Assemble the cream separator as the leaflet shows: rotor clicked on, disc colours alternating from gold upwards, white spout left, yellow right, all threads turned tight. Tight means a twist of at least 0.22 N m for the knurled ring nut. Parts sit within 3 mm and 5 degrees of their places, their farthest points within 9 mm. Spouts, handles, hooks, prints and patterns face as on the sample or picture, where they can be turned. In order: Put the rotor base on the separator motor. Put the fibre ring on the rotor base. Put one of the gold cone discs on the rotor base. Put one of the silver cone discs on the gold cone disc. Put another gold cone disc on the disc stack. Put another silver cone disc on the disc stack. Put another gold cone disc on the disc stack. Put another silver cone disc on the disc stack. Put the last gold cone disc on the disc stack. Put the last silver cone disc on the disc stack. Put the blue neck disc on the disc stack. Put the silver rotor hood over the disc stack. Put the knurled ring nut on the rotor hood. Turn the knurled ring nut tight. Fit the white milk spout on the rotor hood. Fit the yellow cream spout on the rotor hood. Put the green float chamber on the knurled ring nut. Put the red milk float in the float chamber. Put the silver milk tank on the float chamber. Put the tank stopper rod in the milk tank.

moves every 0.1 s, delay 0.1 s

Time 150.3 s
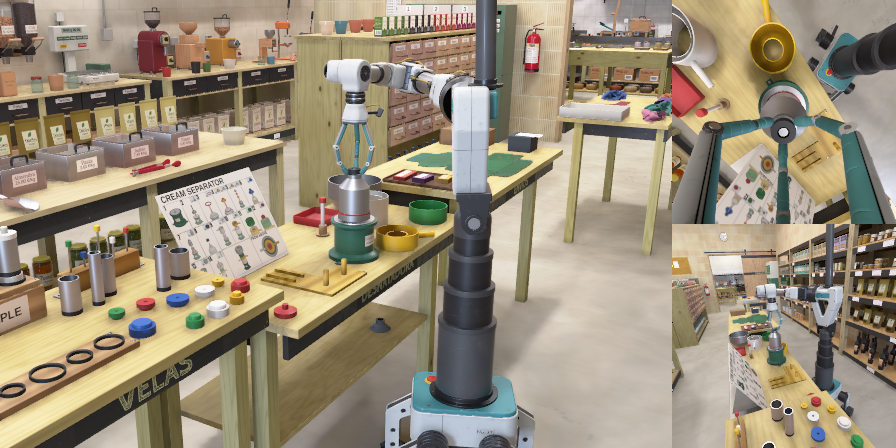C517 R513629796500600500497500400038t500475699i521512699m476512700e560567869

R501499498500436500500i502502500m499501500
R501499499500435500500t500499500m501501500e506500502
R501499499500435500500
R501498499500435501500i501501500
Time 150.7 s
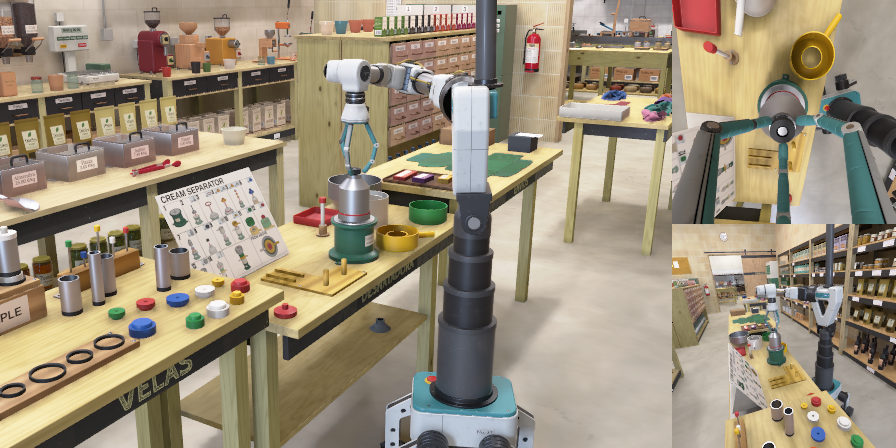C517 R513629796501600500567499426043t500472699i524514699m475514700e560568869

R501500498500435501500
R501500499500435500500
R501499499500435500500
R501498499500435500500e505501502
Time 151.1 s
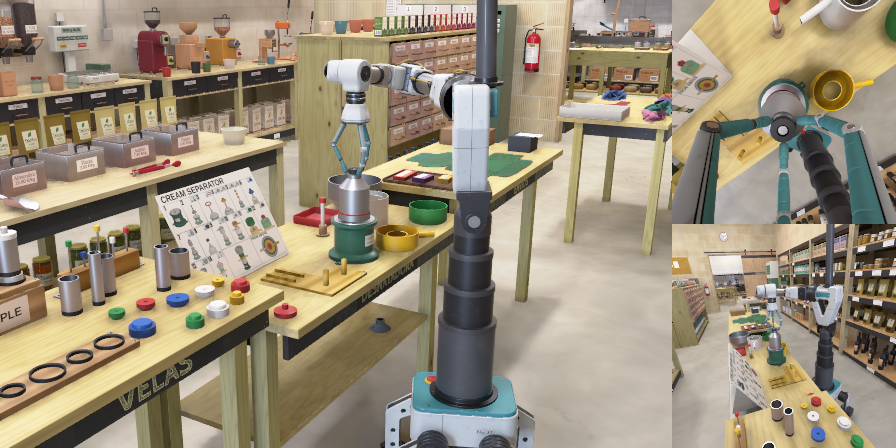C517 R513629796500600500600500494044t500472699i525514699m475514700e560568869

R501499498500435501500
R500499499500435501500
R500498499500435500500
R501498499500435500500e505499501
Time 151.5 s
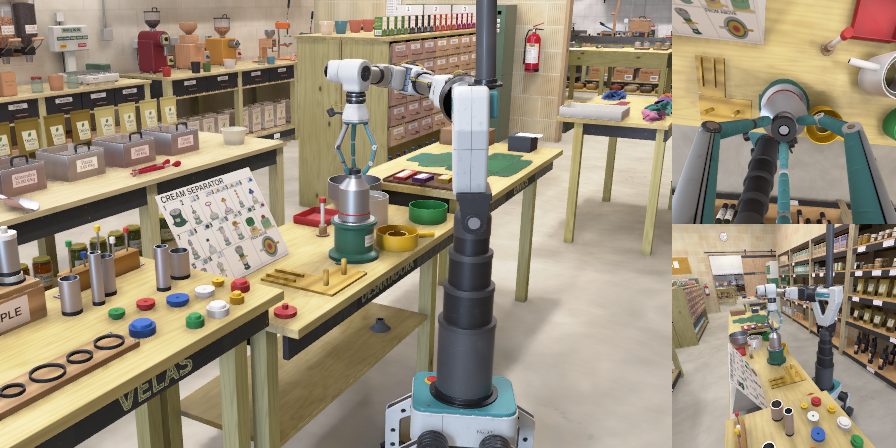C517 R513629796500600500575500566044t500472699i525514699m475514700e560568869

R501499498500435500500
R501499498500435500500
R501499498500435500500
R501499499500435500500
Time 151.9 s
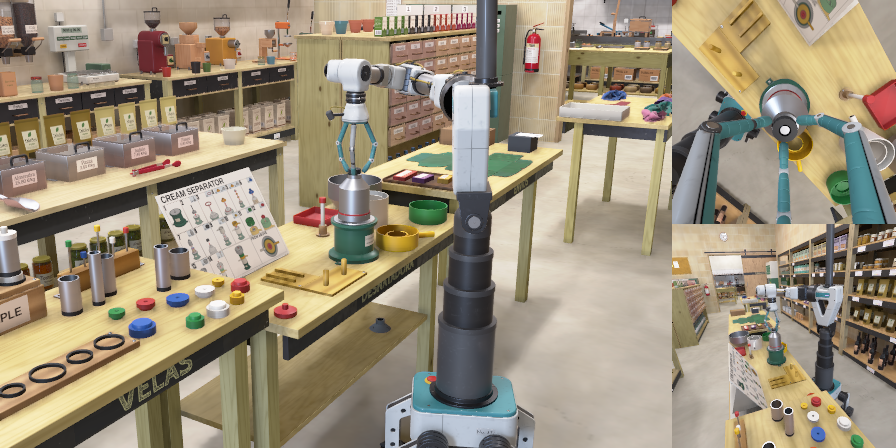C517 R513629796500600500507500600044t500472699i525514699m475514700e560568869

R501499499500435500500
R501499499500436500500e505501502
R501499499500436500500
R500499499500435500500
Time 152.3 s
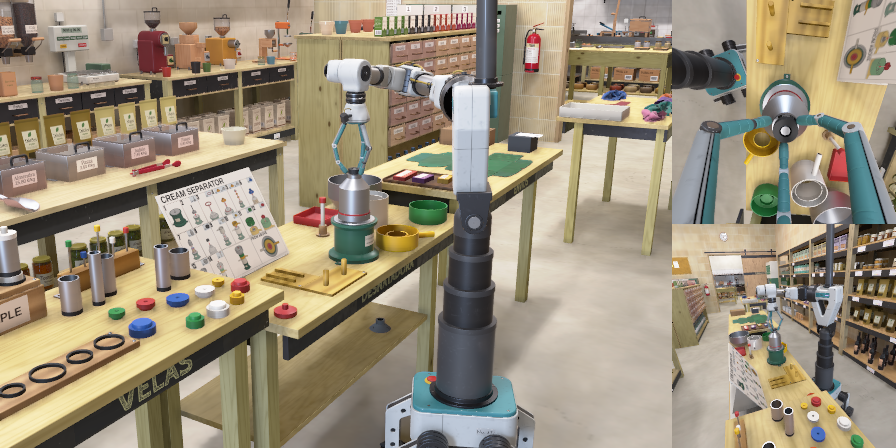C517 R513629796500600500435500576044t500472699i525514699m475514700e560569869

R501498499500435500500
R501499498500438500500e504501501
R501499498500457500500
R501499498500477500500
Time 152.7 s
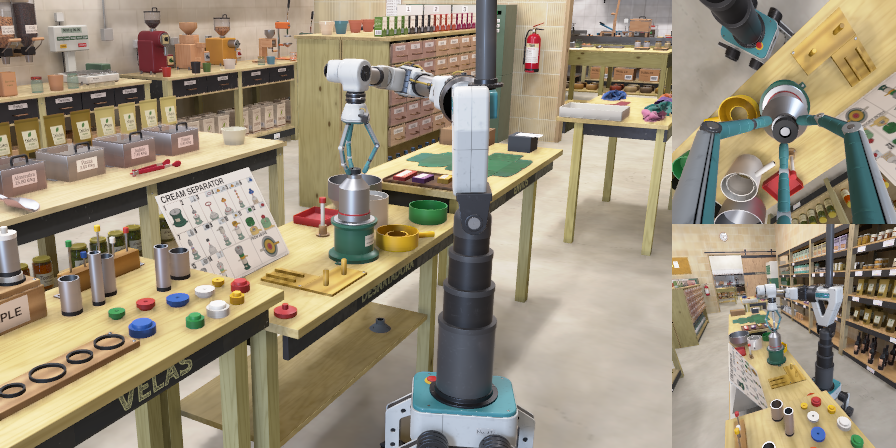C517 R513629796500600500400500506044t500472699i525514699m475514700e560570869

R501499499
hold
hold
R501499498500501500500t500502500i498499500m503498500
R501499498500502500500t500504500i496498500m505497500
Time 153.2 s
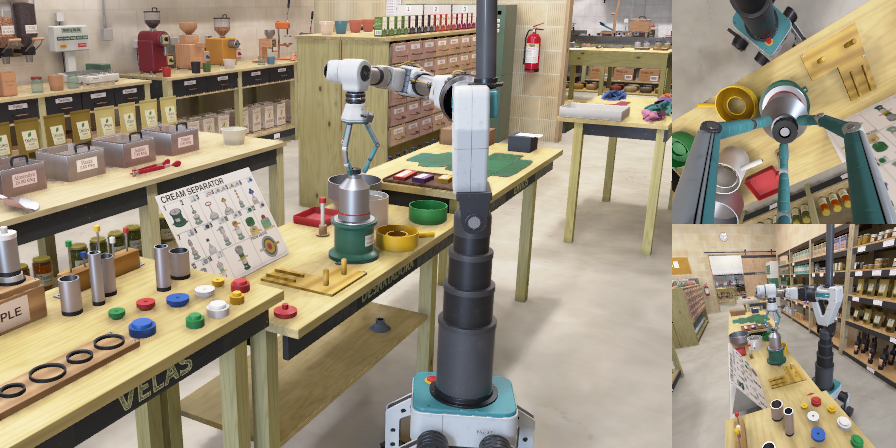C517 R513629796500600500400500499044t500472699i525514699m475514700e560570869

Rm505497500
R501499499500502500500t500504500i496498500m501500499
Rt500500501i499499500m503499499
R501499499500505500500t500503499i494497498m508496497
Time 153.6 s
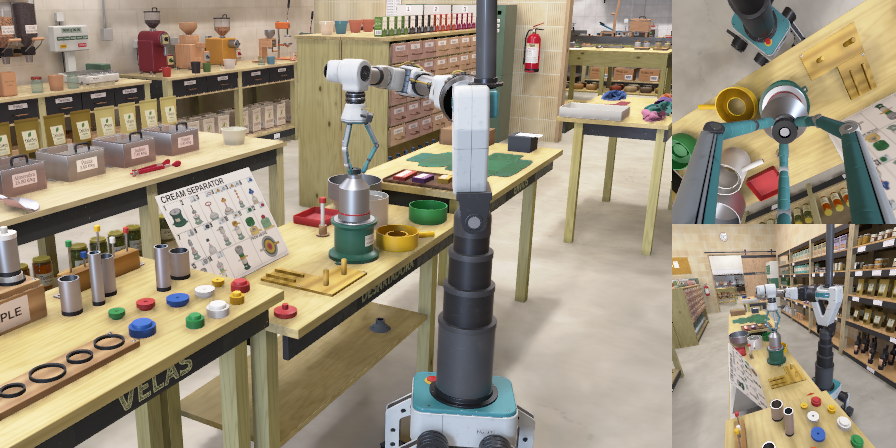C517 R513629796500600500400500501036t500476699i521512700m478512700e560570869

R501499499500523500500t500506498i490494497m512493497
R501499498500543500500t500507497i489494496m513492496
R501498498501558500500t500506498
R501498498501563500500i488495497e504497502
